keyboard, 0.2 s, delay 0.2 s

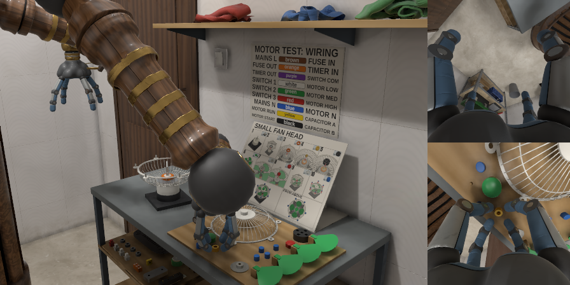R -2 597 1012, 0 100 0, 75 0 -66, 41, tips 0 -29 179, 30 0 179, 0 31 179, -30 0 179. L -572 309 1639, 0 100 0, 77 0 -64, 195, tips 0 110 179, 110 0 179, 0 -110 179, -110 0 179. Base. Camera 634, 0 28 96, 100 1 0

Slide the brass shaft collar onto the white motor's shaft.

R> f2 x16 thumb 0 3 -2 index -5 0 -2 middle 0 -4 -2 ring 5 0 -2
